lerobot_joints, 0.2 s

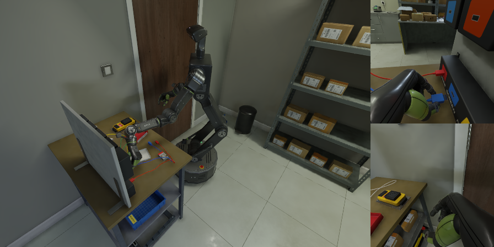R joints 10 5 -72 125 -37 -93 109, 323 95 121, 38 59 -71, 85 -53 0, 19, tips 15 23 124, 15 71 125, 6 43 74, -10 41 66, -21 39 59. L joints 35 27 34 52 -49 -75 125, 412 737 53, 33 53 -78, 86 -51 1, 6, tips 15 -33 124, 16 -62 126, 7 -45 63, -10 -43 56, -22 -42 51. Torso joints 458. Base. Camera 58 1402 909, 3 -80 -60, -100 -6 3
{"right_j1.pos": 10.0, "right_j2.pos": 4.6, "right_j3.pos": -72.0, "right_j4.pos": 125.4, "right_j5.pos": -37.0, "right_j6.pos": -93.3, "right_j7.pos": 109.4, "right_grip.pos": 20, "right_thumb_x.pos": 14.9, "right_thumb_y.pos": 23.4, "right_thumb_z.pos": 124.0, "right_index_x.pos": 15.1, "right_index_y.pos": 71.0, "right_index_z.pos": 125.3, "right_middle_x.pos": 6.0, "right_middle_y.pos": 43.3, "right_middle_z.pos": 74.1, "right_ring_x.pos": -9.8, "right_ring_y.pos": 40.5, "right_ring_z.pos": 65.7, "right_little_x.pos": -21.3, "right_little_y.pos": 38.7, "right_little_z.pos": 59.4, "left_j1.pos": 34.8, "left_j2.pos": 26.6, "left_j3.pos": 34.0, "left_j4.pos": 51.6, "left_j5.pos": -48.6, "left_j6.pos": -75.1, "left_j7.pos": 125.4, "left_grip.pos": 6, "left_thumb_x.pos": 14.5, "left_thumb_y.pos": -32.5, "left_thumb_z.pos": 124.1, "left_index_x.pos": 16.0, "left_index_y.pos": -62.0, "left_index_z.pos": 125.8, "left_middle_x.pos": 6.6, "left_middle_y.pos": -44.8, "left_middle_z.pos": 62.9, "left_ring_x.pos": -10.0, "left_ring_y.pos": -43.3, "left_ring_z.pos": 55.8, "left_little_x.pos": -22.0, "left_little_y.pos": -42.0, "left_little_z.pos": 50.5, "t1.pos": 457.9, "forward.pos": 0.0, "left.pos": 0.0, "turn_left.pos": 0.0}

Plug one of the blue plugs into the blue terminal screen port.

{"right_j1.pos": 10.0, "right_j2.pos": 4.6, "right_j3.pos": -72.0, "right_j4.pos": 125.4, "right_j5.pos": -37.0, "right_j6.pos": -93.3, "right_j7.pos": 109.4, "right_grip.pos": 19, "right_thumb_x.pos": 15.0, "right_thumb_y.pos": 23.5, "right_thumb_z.pos": 123.8, "right_index_x.pos": 14.7, "right_index_y.pos": 70.8, "right_index_z.pos": 124.9, "right_middle_x.pos": 5.9, "right_middle_y.pos": 43.5, "right_middle_z.pos": 74.5, "right_ring_x.pos": -9.9, "right_ring_y.pos": 40.5, "right_ring_z.pos": 65.7, "right_little_x.pos": -20.6, "right_little_y.pos": 38.9, "right_little_z.pos": 58.7, "left_j1.pos": 35.2, "left_j2.pos": 27.1, "left_j3.pos": 34.1, "left_j4.pos": 50.7, "left_j5.pos": -48.0, "left_j6.pos": -74.0, "left_j7.pos": 125.4, "left_grip.pos": 0, "left_thumb_x.pos": 15.9, "left_thumb_y.pos": -45.1, "left_thumb_z.pos": 120.2, "left_index_x.pos": 17.8, "left_index_y.pos": -49.4, "left_index_z.pos": 121.5, "left_middle_x.pos": 6.5, "left_middle_y.pos": -44.8, "left_middle_z.pos": 62.9, "left_ring_x.pos": -10.2, "left_ring_y.pos": -43.5, "left_ring_z.pos": 55.7, "left_little_x.pos": -21.6, "left_little_y.pos": -42.0, "left_little_z.pos": 50.5, "t1.pos": 457.9, "forward.pos": 0.0, "left.pos": 0.0, "turn_left.pos": 0.0}
